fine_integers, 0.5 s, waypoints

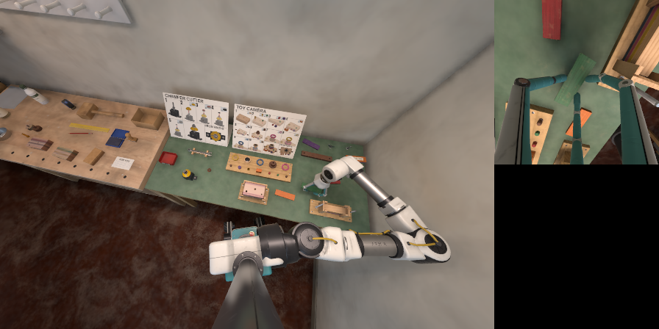R 277 -429 905, 0 0 -100, -86 50 0, 42, tips 0 -30 199, 22 14 199, -22 14 199. Base. Head -8 66. Camera 62 -19 1861, 41 -5 -91, -13 -99 -1
27707,-42879,90504,15633,-27214,18,4172,0,-2958,19903,2204,1387,19850,-2209,1402,19866,0,0,0,-1341,11451

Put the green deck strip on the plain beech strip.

21063,-46944,100151,16919,-26557,121,2668,0,-2088,19750,1947,699,19756,-2024,681,19776,-3,64,1,-1349,11446
